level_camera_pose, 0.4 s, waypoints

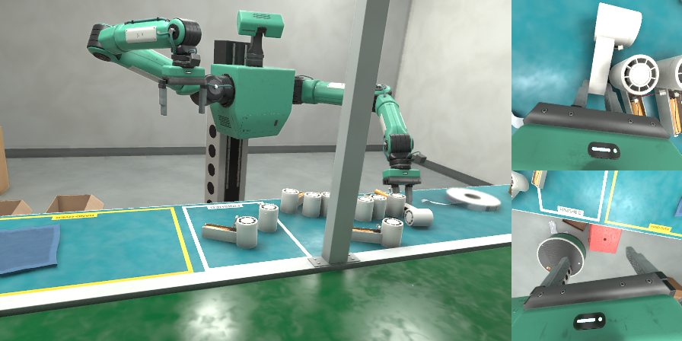R -196 162 1061, 0 100 0, -78 0 -63, 110. L 514 434 1115, 7 89 -45, -99 0 -14, 29. Camera 449, 2 30 96, 100 -7 0
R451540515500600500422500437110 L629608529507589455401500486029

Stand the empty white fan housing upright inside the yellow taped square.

R455541513504600503419505441102 L629599528507589455401500485024
